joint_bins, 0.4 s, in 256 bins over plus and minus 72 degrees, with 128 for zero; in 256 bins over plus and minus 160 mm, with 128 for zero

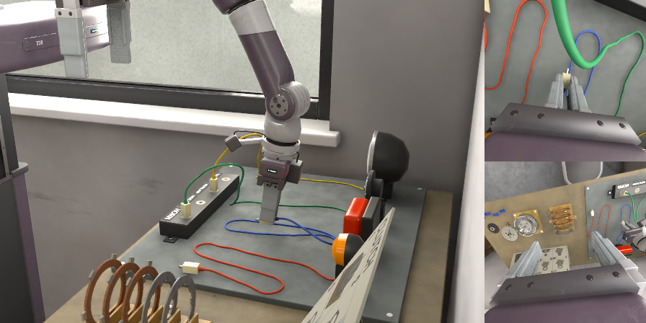R joints 9 4 23 118 0 36 -9, 357 -236 393, 0 0 -100, 0 100 0, 94. L joints -13 88 5 58 3 37 16, 491 80 54, -15 0 -99, -9 100 2, 14. Torso joints 942. Base. Camera 801 -902 531, -33 88 -34, 94 34 -1

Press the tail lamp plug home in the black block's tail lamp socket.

128 128 128 128 128 128 128 255 129 89 139 163 123 100 129 0 128 128 128 128
